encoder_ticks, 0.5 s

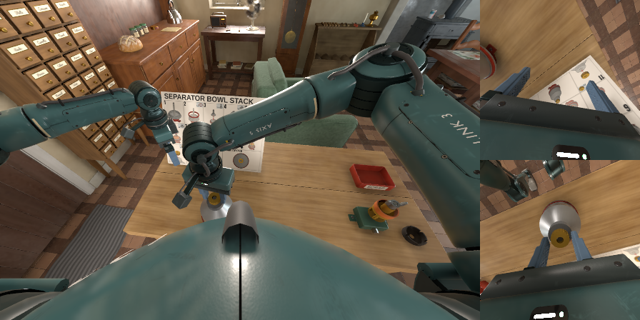R joints 98 0 -107 104 -87 72 -64, 317 72 158, 0 0 -100, 24 97 0, 42. L joints 83 47 -91 92 85 -84 -14, 499 248 152, 0 1 -100, 86 52 0, 110. Torso joints 448. Base. Head 0 50. Camera 106 0 571, 64 0 -77, 0 -100 0
3158,2050,833,3233,1064,2868,1322,42,2990,2584,1012,3092,3011,1091,1891,110,448,0,0,2048,2049,2618

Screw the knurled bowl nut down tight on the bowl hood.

3142,2053,847,3234,1048,2887,619,42,2991,2585,1012,3092,3011,1091,1891,110,448,0,0,2048,2049,2618
